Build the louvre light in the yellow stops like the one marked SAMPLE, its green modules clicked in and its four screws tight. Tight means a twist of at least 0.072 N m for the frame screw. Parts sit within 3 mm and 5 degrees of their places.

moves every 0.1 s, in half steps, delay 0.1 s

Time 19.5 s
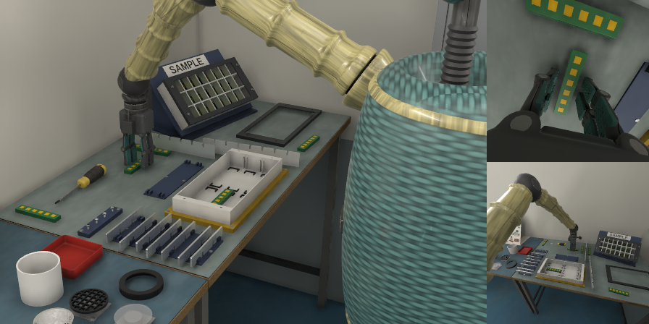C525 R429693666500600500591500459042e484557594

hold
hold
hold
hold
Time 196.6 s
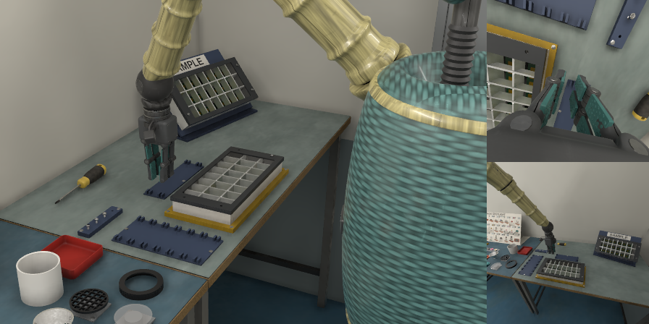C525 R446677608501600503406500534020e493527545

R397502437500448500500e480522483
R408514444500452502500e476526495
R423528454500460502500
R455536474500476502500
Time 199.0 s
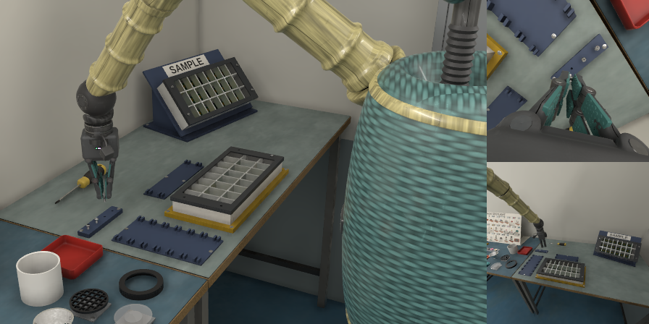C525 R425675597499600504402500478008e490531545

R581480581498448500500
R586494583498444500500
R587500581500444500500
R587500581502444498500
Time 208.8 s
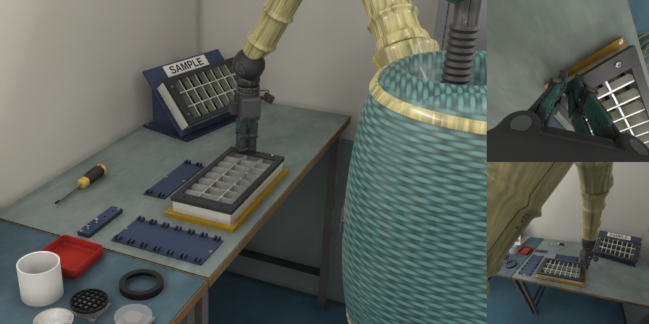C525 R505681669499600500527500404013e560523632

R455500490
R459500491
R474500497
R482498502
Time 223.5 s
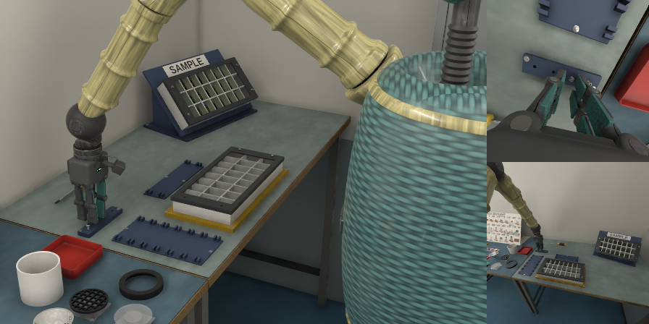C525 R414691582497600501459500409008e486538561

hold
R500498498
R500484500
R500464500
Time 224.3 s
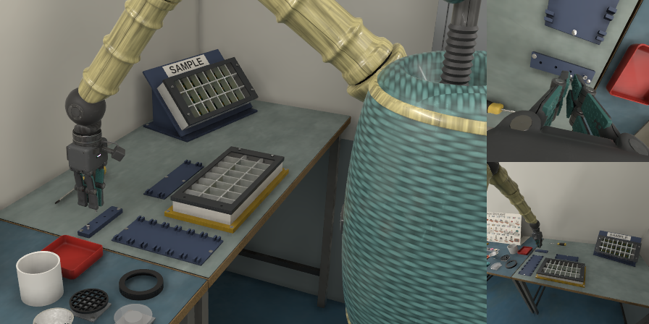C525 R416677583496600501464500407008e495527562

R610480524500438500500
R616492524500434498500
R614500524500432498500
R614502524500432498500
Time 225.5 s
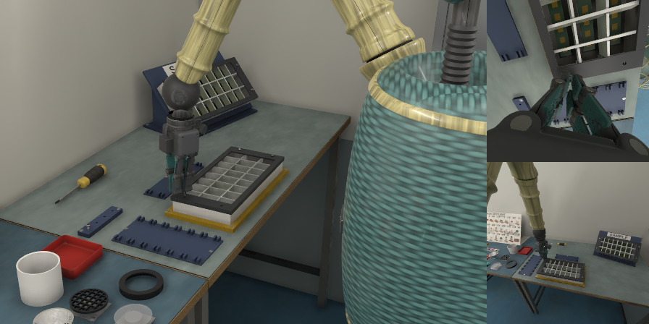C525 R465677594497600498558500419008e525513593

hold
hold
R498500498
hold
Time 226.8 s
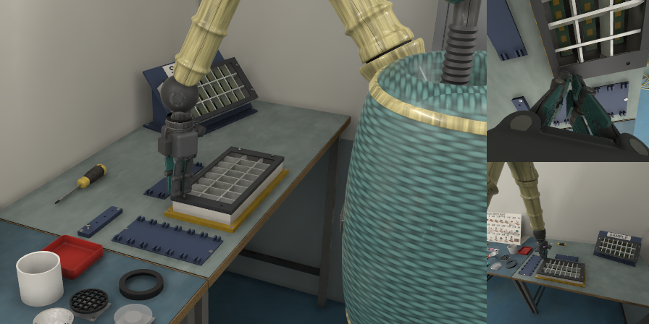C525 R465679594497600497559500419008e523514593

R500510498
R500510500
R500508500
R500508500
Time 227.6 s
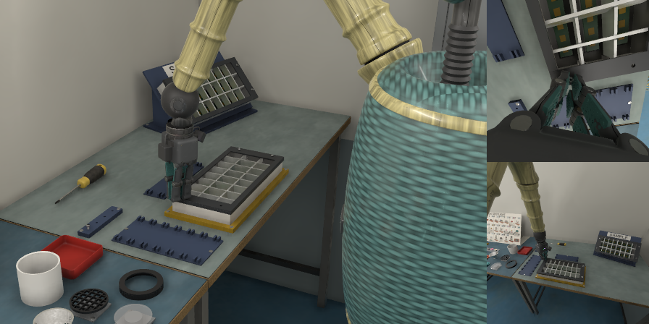C525 R465682593497600498559500419008e520516593

hold
hold
hold
hold
hold
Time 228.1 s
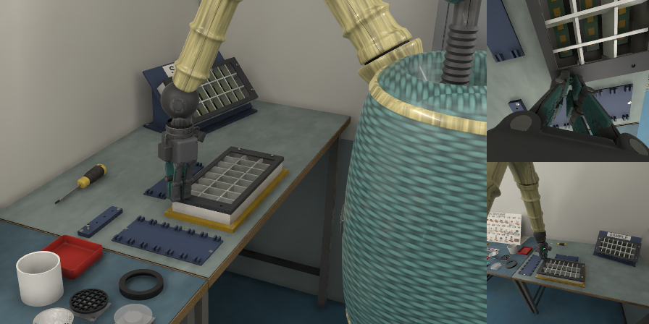C525 R465682594497600498559500419008e520516593

R500500500500500498510
R500500500500500498505
hold
hold
R500500496502500500500
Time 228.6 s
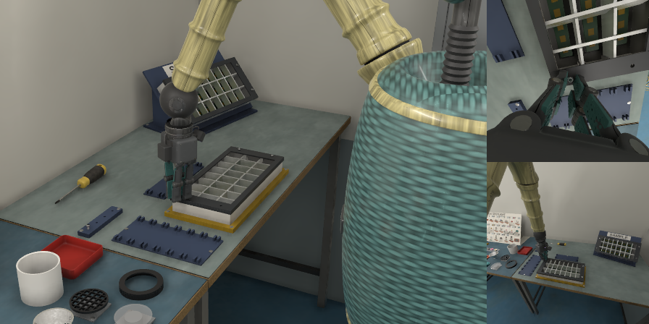C525 R464682594498600498559500419013e520516593

R501500490504500497500
R505500489505500495500
R510500497502500496500
R519500506
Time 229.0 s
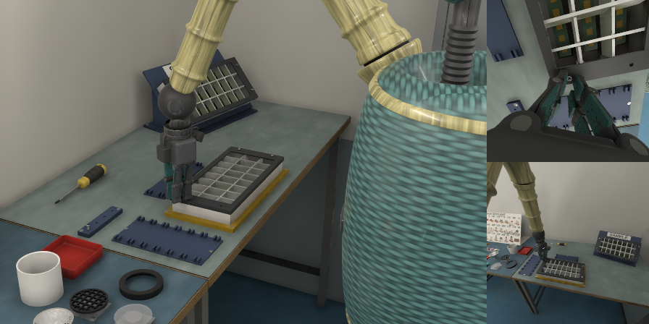C525 R465682593500600501559501419014e518515588

R528498516
R534498518
R532498518
R530500522
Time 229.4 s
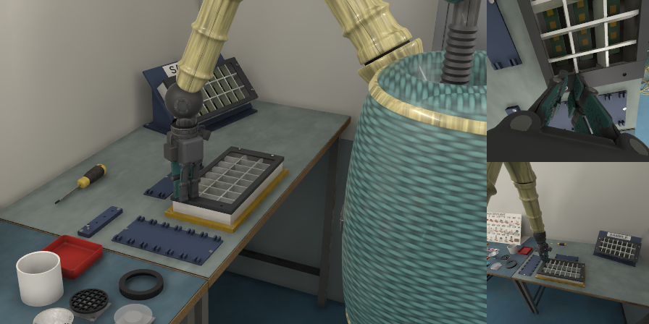C525 R469682596499600501559501419014e521514591

R511498522
R490498515
R476500497
R470500482
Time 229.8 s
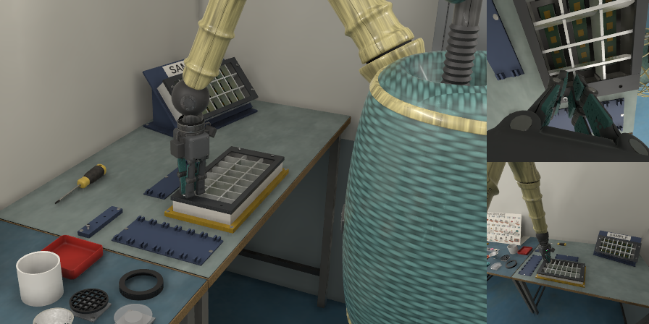C525 R471682600500600500559500419014e522515594

R465500477
R465500477
R468500480
R472498478
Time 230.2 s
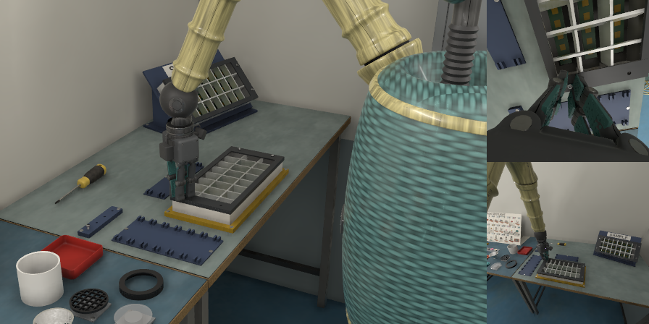C525 R465682595501600501559500419013e517516590

R491498477
R510500483
R524500501
R530500516
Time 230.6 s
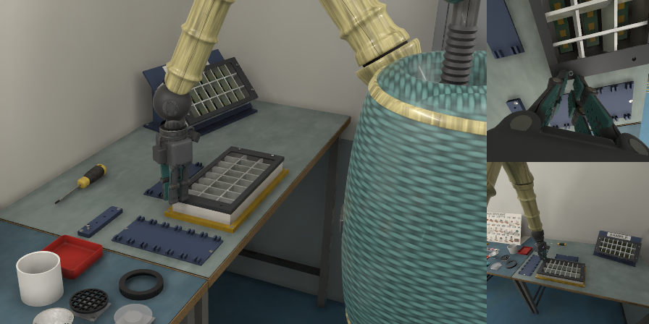C525 R464681592500600501559501419014e517515588

R534500520
R536500521
R534502518
R528502520
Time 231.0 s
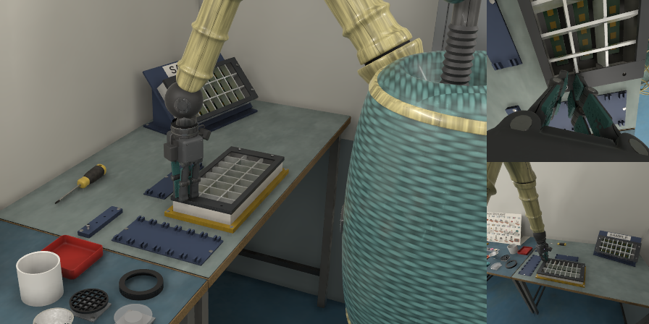C525 R470681596499600501559501419014e521514591

R510500519
R490500515
R478500497
R470502484
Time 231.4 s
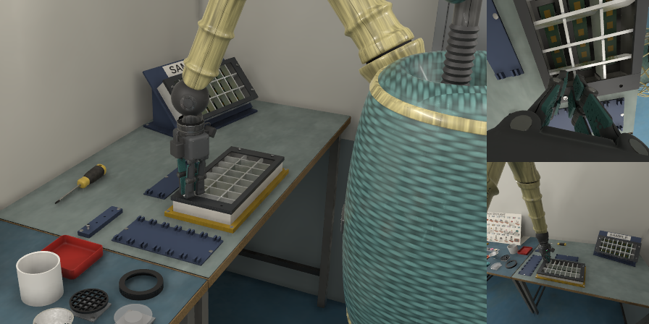C525 R470682599501600500559500419013e522515593

R466500478
R466500480
R468500480
R472500478
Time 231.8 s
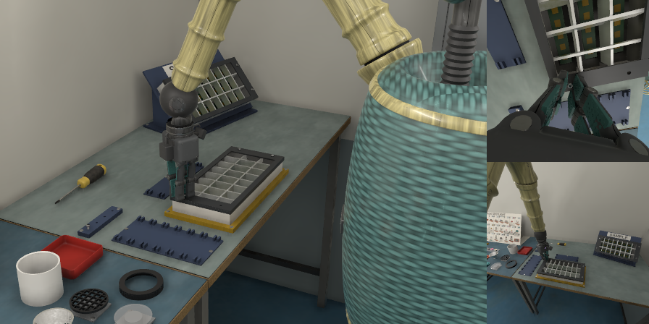C525 R465681595501600500559500419014e517516590

R491500479
R510500483
R524498501
R530500516
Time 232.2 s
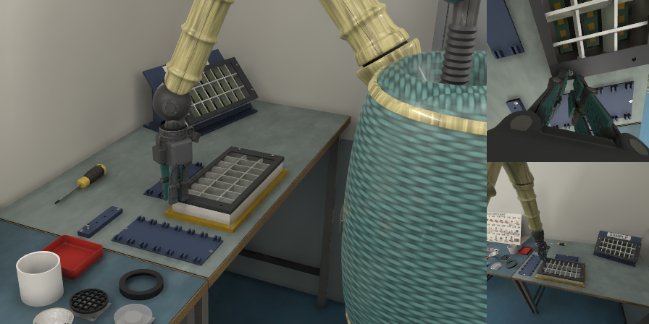C525 R464682592500600501559501420014e517516588

R534500520
R534500520
R532500518
R528500516
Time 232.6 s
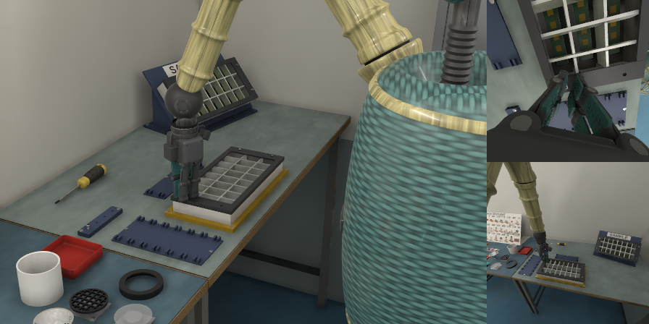C525 R470682597499600501559501419014e521515591

R505498505
R483500492
R464500479
R461500477
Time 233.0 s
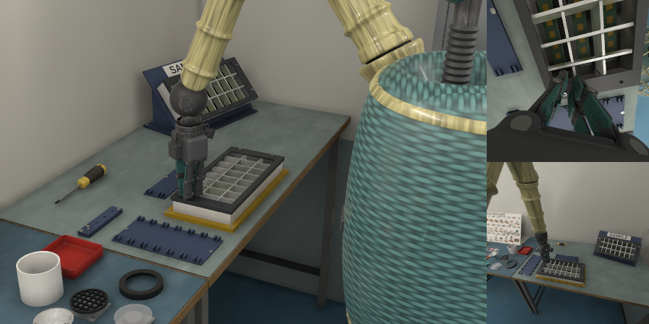C525 R469682596500600500559500419013e519515591

R471500486
R481498494
R482498496
R483500494
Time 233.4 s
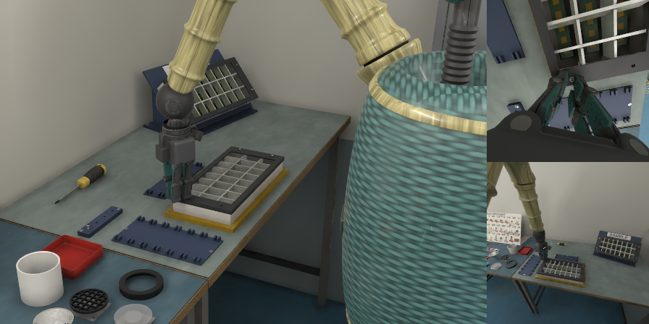C525 R463682593501600501559500419014e517516589

R495500493
R506500497500500502504
R514498504498500504500
R513498508495500505500
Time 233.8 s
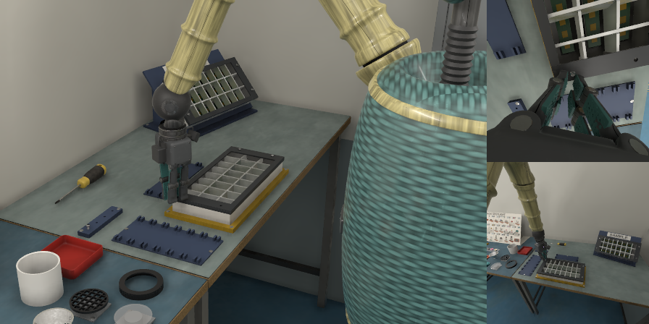C525 R463682592500600500559500419018e518516590

R507500505
hold
hold
hold
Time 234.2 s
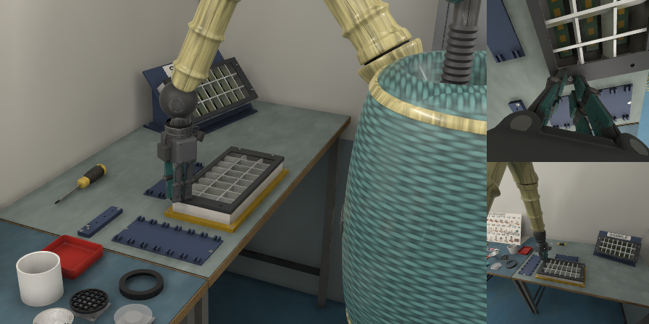C525 R464681593498600498559500419017e519516592

hold
hold
hold
hold
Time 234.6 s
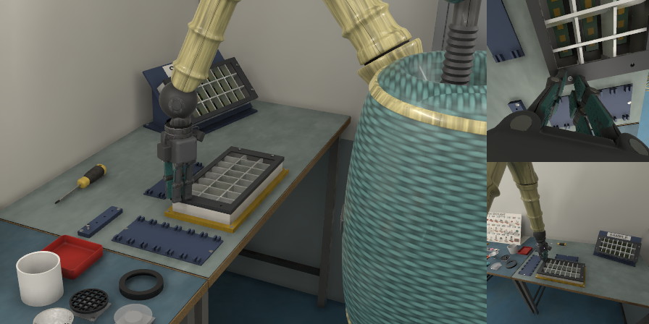C525 R464681593498600498559500419017e519516592

R500502500500504500483
R498502502500524500500
R497502506500550500500
R497502510500582500500
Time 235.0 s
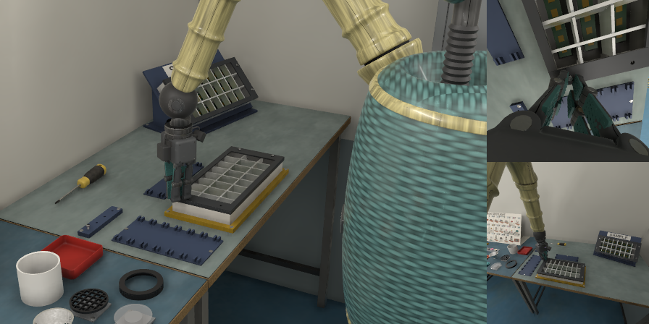C525 R464682594498600498548500412008e518516589

R498502514500606500500
R502502514502614500500
R504502515502616498500
R508502513502618498500
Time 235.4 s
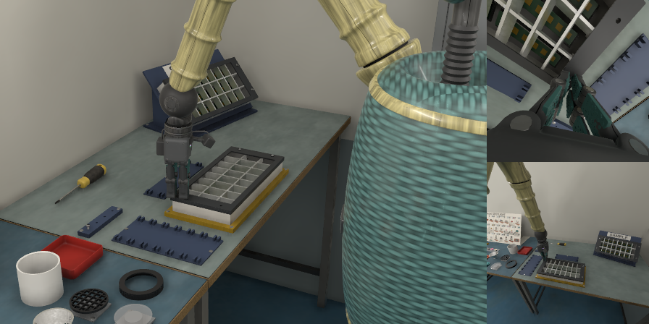C525 R464682597497600500461499408008e512515577

R512502514502618498500
R515502510502616498500
R517500508502616496500
R518500504502618496500
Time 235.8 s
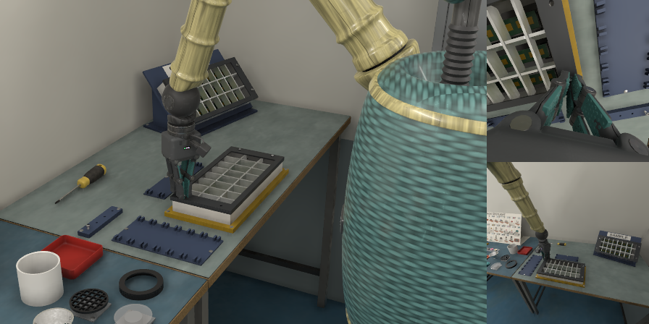C525 R466682599498600502407499462008e506516562

R518500500502616496500
R519500496502616496500
R517500494500614498500
R513500494500592498500
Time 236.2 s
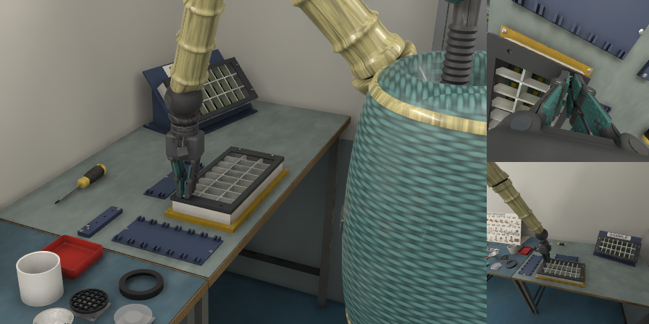C525 R469682598500600502418499558008e499521544

R511500495500560496510e487514462
R504498499502510496509e503496506
R501498504500460498500
R493498507500420500500
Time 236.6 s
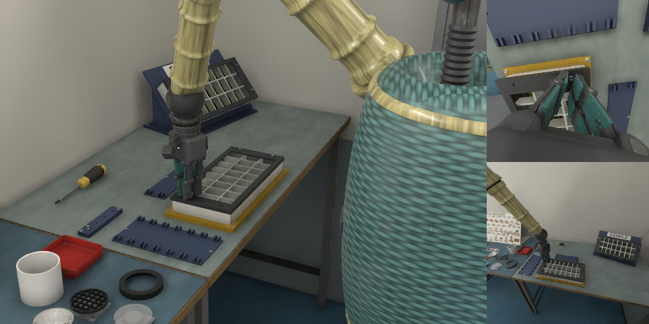C525 R470681598502600502429500571017e499520544

R487498506500396500500
R485496504500386500500
R486498500500384500500
R486500496500384500500
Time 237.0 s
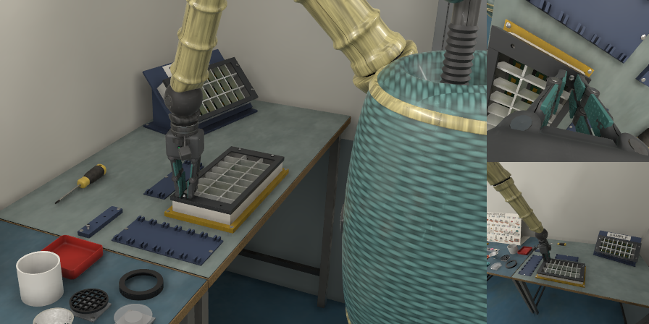C525 R468681599500600503400500499017e506516560

R485500494500386500500
R485498492500386500500
R489498489498384500500
R494500487498384500500
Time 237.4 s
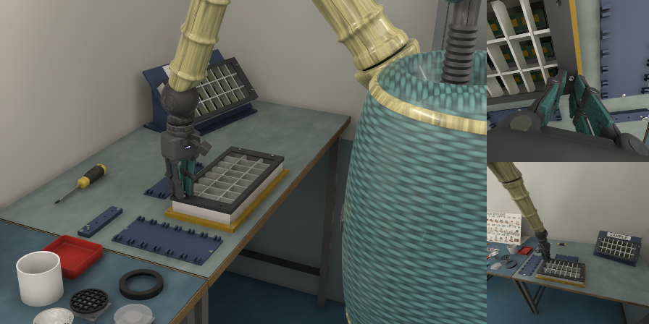C525 R465681598498600502438500421017e512514575

R496502485500386502500
R498502484500386502500
R500502484500388500500
R501502488500410500500
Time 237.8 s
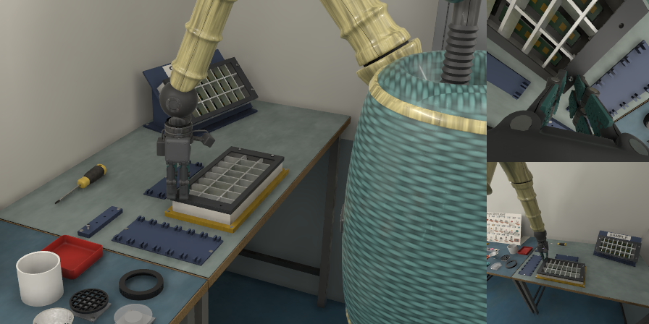C525 R464681595497600499522500402017e518516590

R503502492500440500483
R502502498500490500500
R498502504500542500500
R497502510500582500500
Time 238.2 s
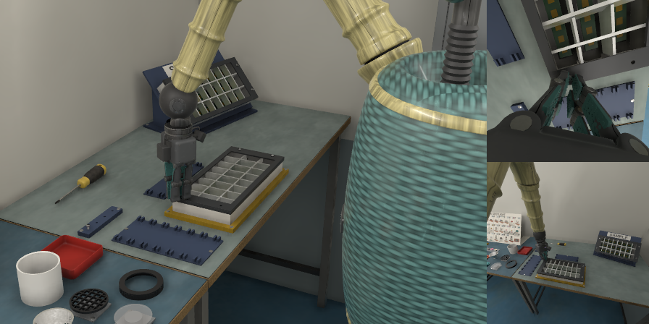C525 R464682594498600499548500412008e519516592

R498502514500606500500
R502500514500616500500
R504500515502618500500
R508500515502618498500
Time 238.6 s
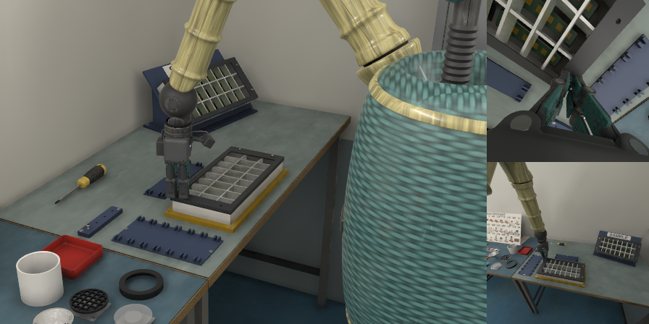C525 R464682597497600500472499404007e513515579

R512500514502618498500
R515500510502618498500
R517500508502618498500
R518500504502618496500
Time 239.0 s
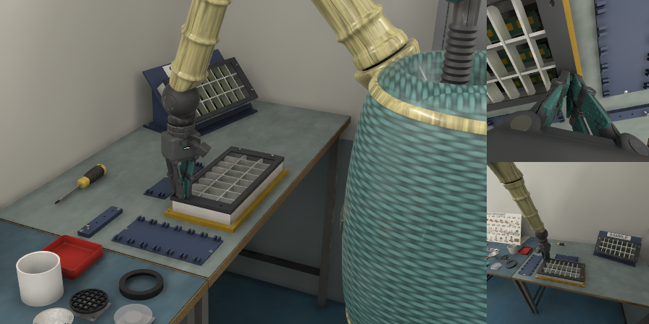C525 R466682599498600502404499473007e508515565

R518500500502616496500
R519500496502616498500
R517500494500614498500
R515500494500594498500
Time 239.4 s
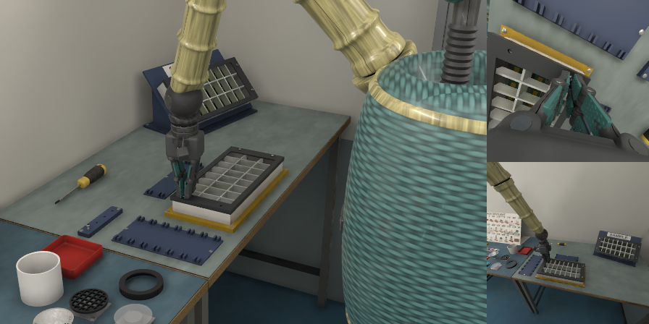C525 R469682599500600502412499548007e501519548

R511500495502566496500
R506500497500536496500
R504500499500512498500
R504500500
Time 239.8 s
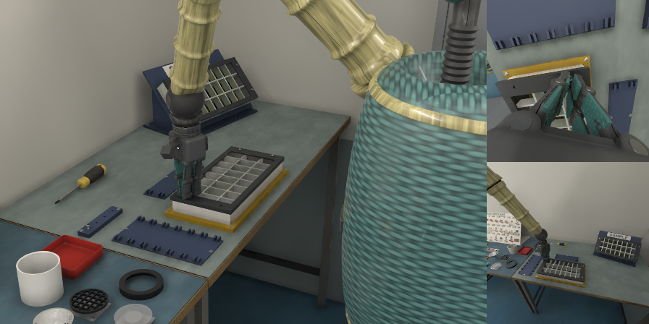C525 R470682598502600501439500580007e498522539

hold
R504500500500496500510
R502498502500476500500
R497498506500450498500
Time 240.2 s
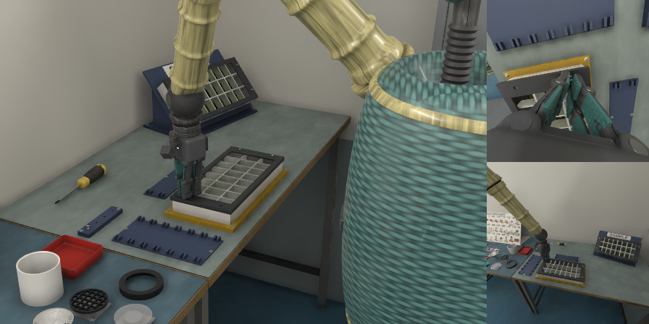C525 R471682598502600501436500577016e499521542

R491498507500420498500
R487496506500396500500
R487496504500386500500
R486498502500384500500
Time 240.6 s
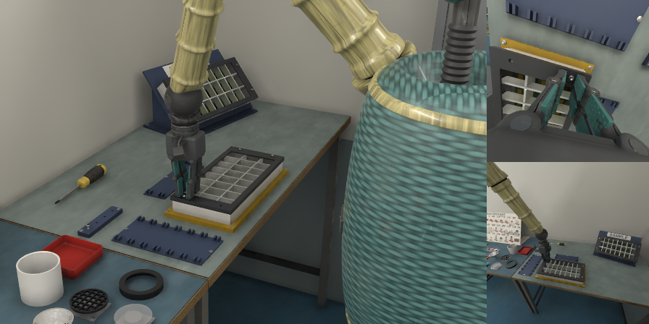C525 R469681599501600503402500522018e504517556

R484500496500384500500
R485500494500386502500
R487500492500386502500
R489500489500384500500
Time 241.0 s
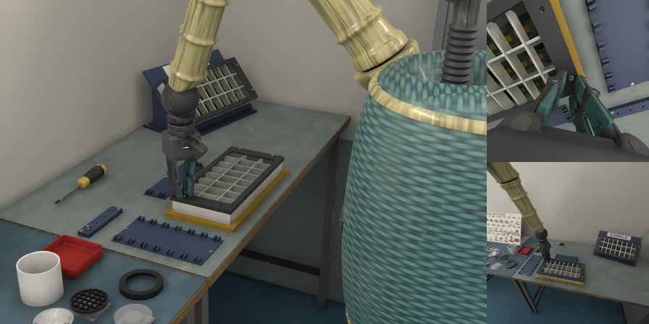C525 R465681599498600503422500437018e511515572

R492500485500384500500
R496500483500384500500
R500502486500384500500
R502502486498390500500
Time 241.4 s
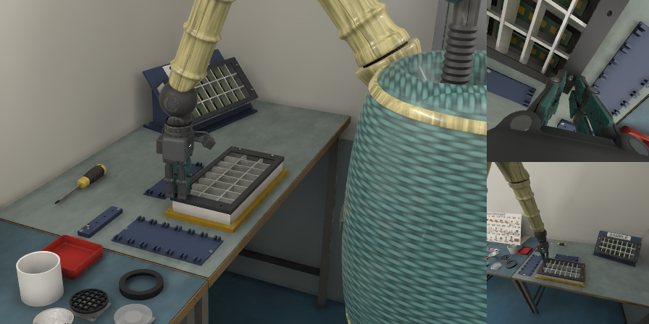C525 R464681596497600501501501400018e516515586

R501502488498410500500
R501502492500440500482
R500502496500492500500
R498502502500540500500
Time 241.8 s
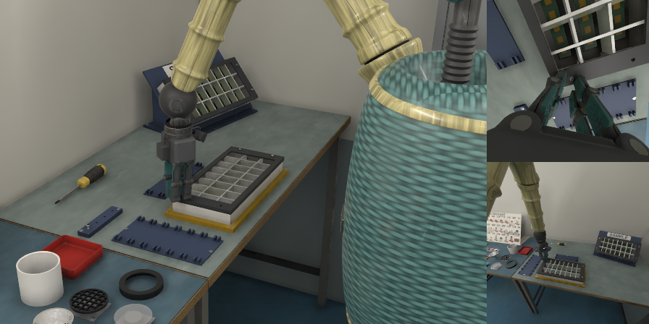C525 R464682594498600499555500416010e520516593

R497502510500580500500
R498502514500606500500
R502500514502616500500
R506500515502620500500
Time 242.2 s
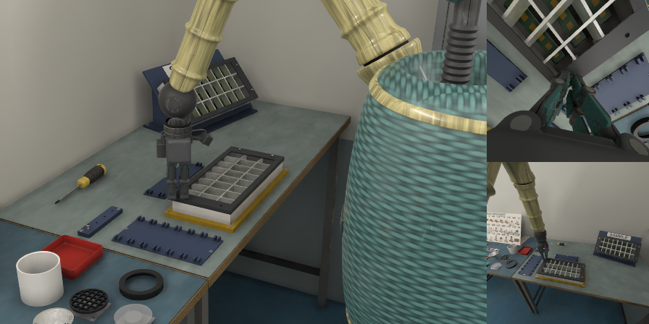C525 R464682596497600500494499400008e515515582

R508500513502620500500
R513500512502618498500
R513500510502618498500
R515500510502618498500
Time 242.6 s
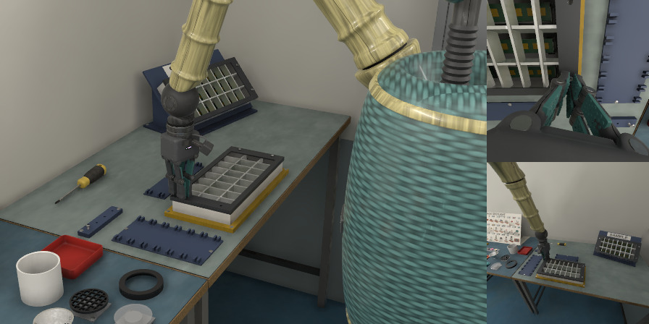C525 R465682598498600502418499443008e509515568

R517500506500618498500
R518500502502616498500
R519500496502618498500
R517500494502614496500
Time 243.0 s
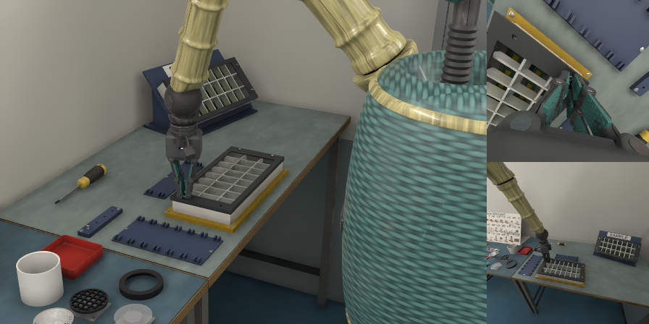C525 R468682599500600502404499528008e502518552

R513500494500592496500
R509500493500566498500
R506500497500536500500
R504500499500512500500
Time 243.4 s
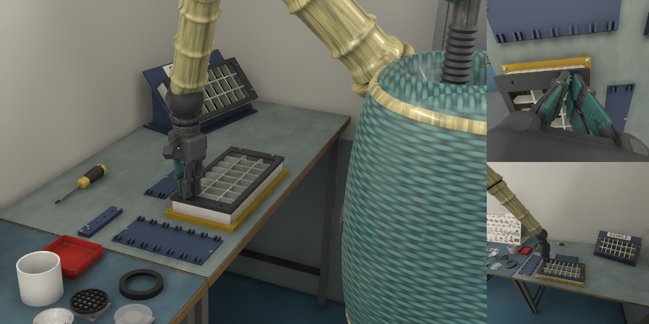C525 R470682598502600502438500578007e498522540

hold
hold
R500500500500500500500
hold
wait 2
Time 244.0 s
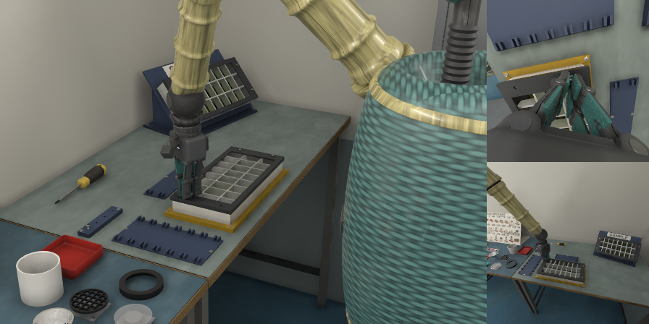C525 R470682598502600501439500580007e498522539

R500500500500500500513
hold
hold
hold
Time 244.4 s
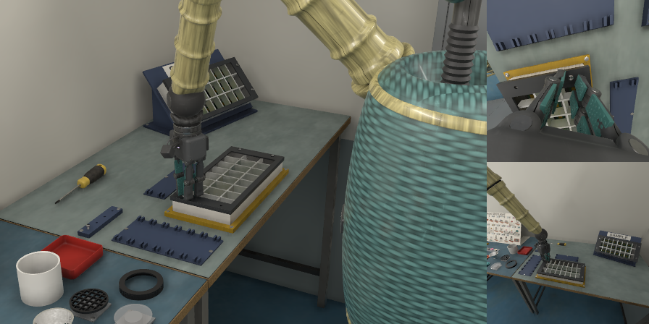C525 R471682598502600501439500580020e498522540

R492494497500496498500
R471478488500484498500
R442470477500470500500e512488485
R411480467500454500500e504496499
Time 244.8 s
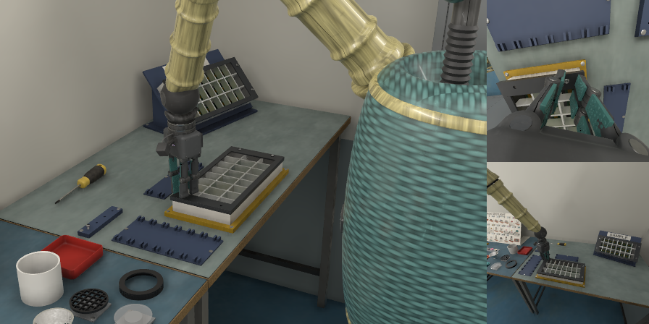C525 R464678595502600502430500572021e499521536

R390494462500442500500e487514494
R380500459500438500500e477524491
R378500457500436500500
R381500455500436502500
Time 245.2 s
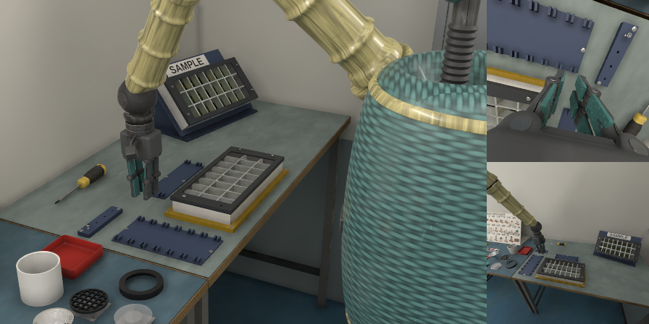C525 R438677586502600503405501532021e494526534

R384506459500440502500
R394518465500446502500
R417530470500458502500
R458538485500478502500
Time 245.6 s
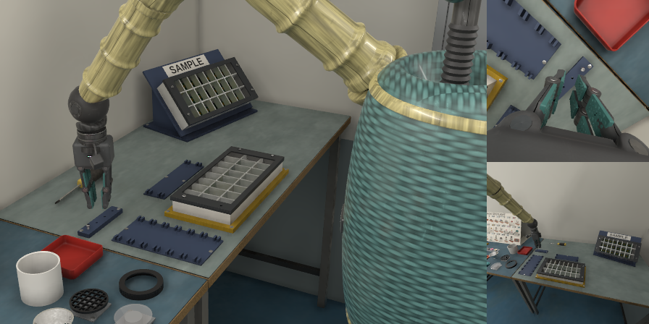C525 R415681578501600503400501492021e487535536

R490536497498492502500
R502520502
hold
hold
